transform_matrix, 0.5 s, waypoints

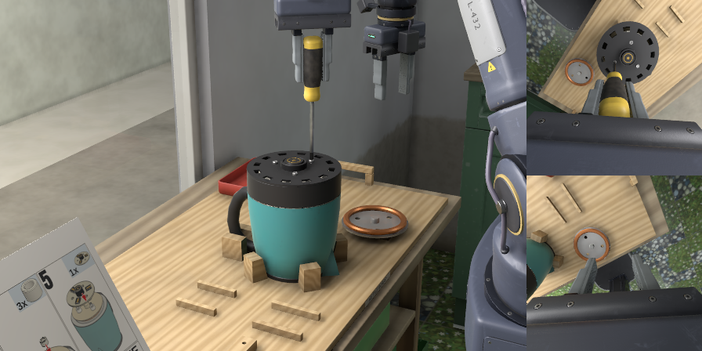R 426 -290 254, 0 0 -100, -43 -90 0, 50. L 471 -40 339, -1 2 -100, 82 57 0, 29. Base. Camera -36 1041 652, 45 -81 -38, -88 -48 -2
right matrix: 0.902 -0.432 0.001 0.426 -0.432 -0.902 0.000 -0.290 0.001 0.000 -1.000 0.254; gripper: 0.050
left matrix: -0.568 0.823 -0.014 0.471 0.823 0.568 0.018 -0.040 0.023 -0.001 -1.000 0.339; gripper: 0.029
base: 0.000 0.000 0.000

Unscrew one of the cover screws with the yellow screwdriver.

right matrix: 0.902 -0.432 0.000 0.426 -0.432 -0.902 0.000 -0.290 0.000 0.000 -1.000 0.253
left matrix: -0.286 0.958 -0.015 0.470 0.958 0.286 0.018 -0.040 0.022 -0.009 -1.000 0.352; gripper: 0.000
